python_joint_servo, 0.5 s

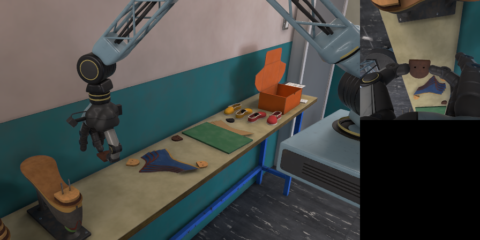R joints -48 44 -12 93 11 44 35, 617 465 989, 1 -1 -100, 100 -6 1, 42, tips 0 -35 158, 30 94 176, 0 30 160, -30 94 176. Torso joints 591. Camera -156 871 1468, 67 -63 -39, -68 -74 1
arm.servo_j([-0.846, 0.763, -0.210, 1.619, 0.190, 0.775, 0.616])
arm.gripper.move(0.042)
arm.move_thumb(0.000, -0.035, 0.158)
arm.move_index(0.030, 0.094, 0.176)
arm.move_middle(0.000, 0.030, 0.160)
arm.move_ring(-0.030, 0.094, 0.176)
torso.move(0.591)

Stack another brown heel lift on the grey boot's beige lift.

arm.servo_j([-1.038, 0.774, -0.364, 1.561, 0.316, 0.870, 1.250])
arm.gripper.move(0.028)
arm.move_thumb(0.000, -0.030, 0.156)
arm.move_index(0.030, 0.095, 0.176)
arm.move_middle(0.000, 0.021, 0.157)
